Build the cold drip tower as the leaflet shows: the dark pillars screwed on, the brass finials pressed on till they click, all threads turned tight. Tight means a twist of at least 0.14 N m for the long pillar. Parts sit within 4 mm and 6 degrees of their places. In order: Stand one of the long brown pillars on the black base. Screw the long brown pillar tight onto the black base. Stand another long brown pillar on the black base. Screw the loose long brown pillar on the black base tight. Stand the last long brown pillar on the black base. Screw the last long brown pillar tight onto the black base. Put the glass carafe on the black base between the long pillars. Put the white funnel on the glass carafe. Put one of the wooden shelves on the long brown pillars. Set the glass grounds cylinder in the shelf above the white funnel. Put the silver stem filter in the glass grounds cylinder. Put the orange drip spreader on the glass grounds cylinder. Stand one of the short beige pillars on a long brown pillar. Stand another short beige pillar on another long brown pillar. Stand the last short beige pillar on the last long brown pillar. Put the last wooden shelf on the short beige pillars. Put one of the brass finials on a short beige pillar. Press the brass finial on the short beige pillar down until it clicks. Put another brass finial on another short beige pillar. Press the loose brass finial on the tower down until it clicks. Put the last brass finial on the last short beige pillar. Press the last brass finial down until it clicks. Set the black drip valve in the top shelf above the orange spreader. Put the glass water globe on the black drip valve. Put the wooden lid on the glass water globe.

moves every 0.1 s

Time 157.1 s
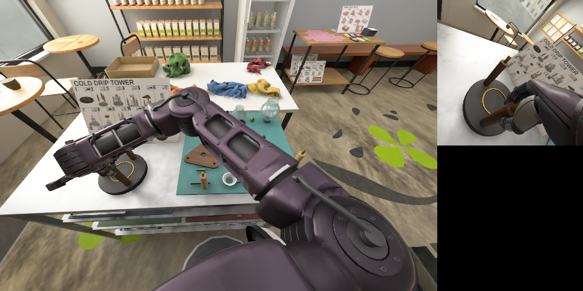C552 R406608305500600499436501577022t510521604i520556605m504556605r492534548l482534543e485551311 E472552

R500500499500456500500t501495500i500506500m500506500r499500503l501499502
R501500500500454500500t502497500m501505500l501499504
R501500500500454500500m501503500
R500500500500455500500r500501503
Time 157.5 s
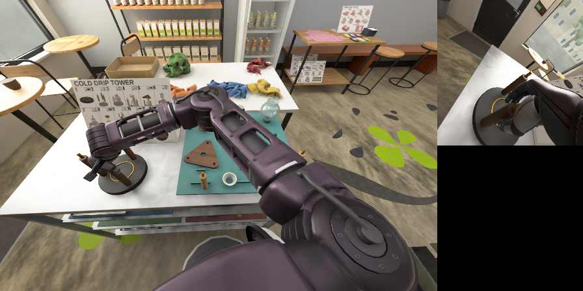C552 R406608305501600500402501521031t512517604i520561605m505562605r492534551l482533547e494553317 E472552

R499499500500457500500r500500503
R499499500500458500500l500500501
R500500500500456500500l500500501
R500500500500454500500t500502500i500498500m500498500r500500502l500500502
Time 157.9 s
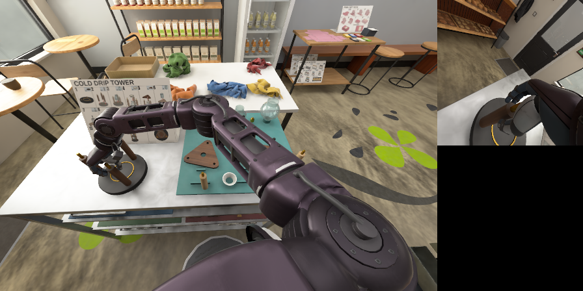C552 R406608305501600500409501457032t512517604i520562605m506562605r492534554l482533548e492559315 E472552

R500500498500458500500t500504500i500495500m500496500e471505480
R500500497500465500500m500496500e470495478
R499498498500477501500t500503500i500495500m500496500l500500501
R500499499500490500500t500501500i500495500m500496500
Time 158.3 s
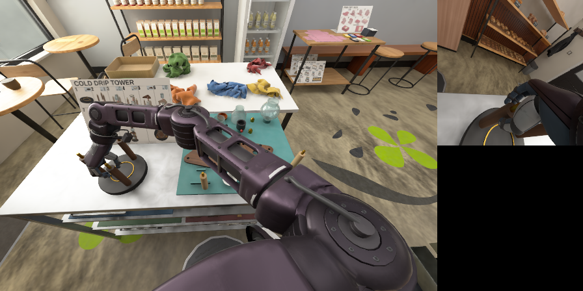C552 R406608305500600500442500419025t513520604i520557605m505558605r492534555l482533550e481560307 E472552

R500500500501510499500t500499500m500496500
R500500500501532500500t500501500i500499500m499500500
R501499499501543501500t500507499i499499499m500499499r500500499l500500499e535490528
R501499499500544501500t501513497i499496498m500497498r500500497l500500498
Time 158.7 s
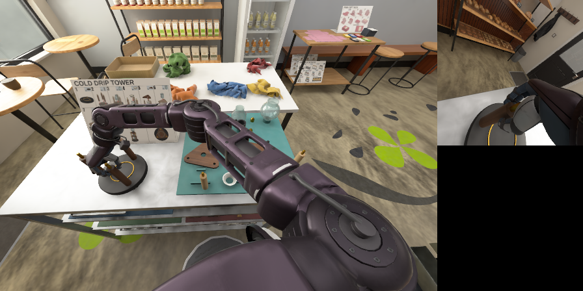C552 R406608305501600501417501445022t513520604i520554605m505555605r492534555l482533550e489558314 E472552

R500499498500544501500t501515496i499494498m500495498l501500498
R500499498500542501500t502512497i499493498l501500498
R500499497499540501500t503513497i499492498m500494499r500500498l501501498e501488502
R499499497499542500500r500500498
